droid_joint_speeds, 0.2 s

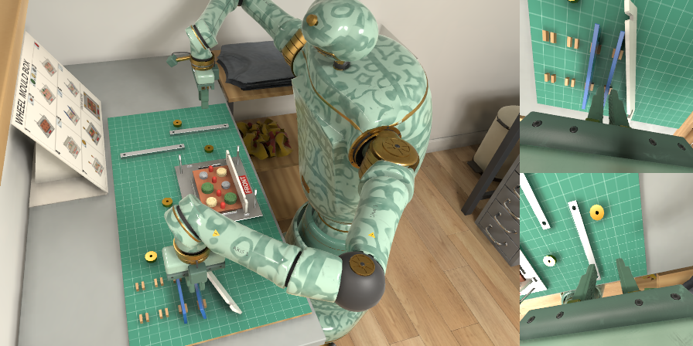R joints 142 70 -121 133 132 -102 92, 396 -294 94, 0 0 -100, -2 -100 0, 34. L joints 110 56 -93 100 129 -111 -10, 537 303 72, 0 0 -100, -100 0 0, 10. Torso joints 202. Base. Camera 598 775 867, -25 -67 -70, -95 29 6

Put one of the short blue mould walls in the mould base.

[0.00, 0.00, 0.00, 0.00, 0.00, 0.00, 0.00, 0.69, -0.22, 0.00, 0.01, 0.01, -0.25, 0.20, -0.09, 0.91, 0.000, 0.000, 0.000, 0.00]
